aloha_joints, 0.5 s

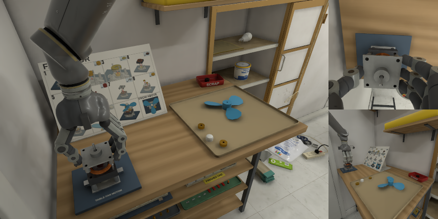R joints -55 65 -18 67 6 59 107, 544 488 116, 0 1 -100, 0 -100 -1, 71, tips 0 -51 176, 30 43 178, 0 43 178, -30 43 178. Torso joints 903. Base. Camera 117 463 488, 78 -32 -55, -41 -91 -5
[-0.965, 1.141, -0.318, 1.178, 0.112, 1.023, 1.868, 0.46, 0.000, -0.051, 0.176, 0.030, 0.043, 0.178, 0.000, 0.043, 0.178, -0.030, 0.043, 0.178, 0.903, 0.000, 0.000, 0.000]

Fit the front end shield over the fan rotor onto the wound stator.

[-0.960, 1.179, -0.311, 1.161, 0.126, 0.997, 1.875, 0.37, 0.000, -0.036, 0.174, 0.030, 0.035, 0.177, 0.000, 0.035, 0.177, -0.030, 0.035, 0.177, 0.903, 0.000, 0.000, 0.000]
